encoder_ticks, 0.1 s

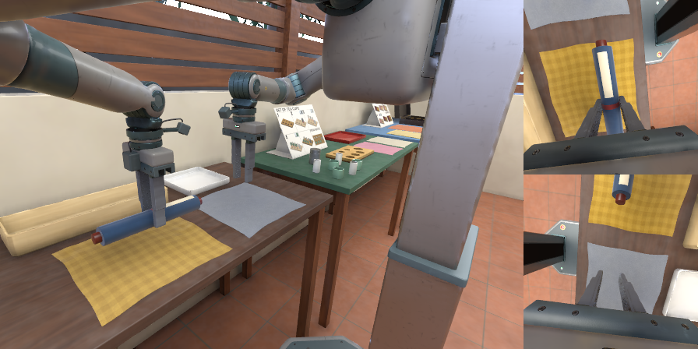R joints 61 11 -93 117 -119 95 15, 390 45 144, 0 0 -100, 100 -1 0, 38. L joints 62 66 -98 130 59 -72 -21, 388 337 118, 0 0 -100, -100 1 0, 40. Torso joints 880. Base. Camera -155 619 430, 60 -73 -33, -76 -65 4
2748,2174,992,3375,693,3130,2221,38,2757,2804,929,3522,2717,1226,1805,40,880,0,0,2048

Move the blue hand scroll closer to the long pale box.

2708,2163,956,3401,644,3133,2267,38,2701,2777,913,3463,2660,1278,1805,33,880,0,0,2048
